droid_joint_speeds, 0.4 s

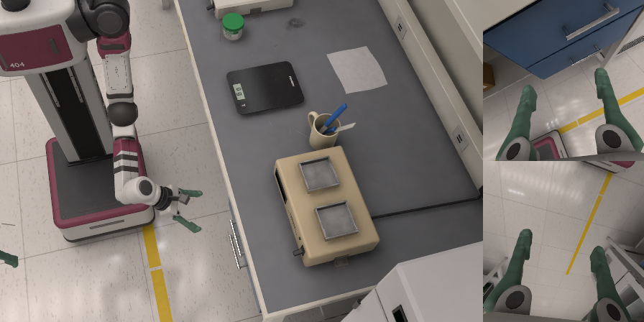R joints 53 7 63 12 -113 13, 562 -212 218, 0 0 -100, 0 100 0, 100. L joints 22 -4 55 -50 -76 -85, 478 331 66, 19 70 -69, 97 -26 0, 100. Torso joints 732. Camera 1093 244 1530, -45 16 -88, 26 96 4

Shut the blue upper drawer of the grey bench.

done
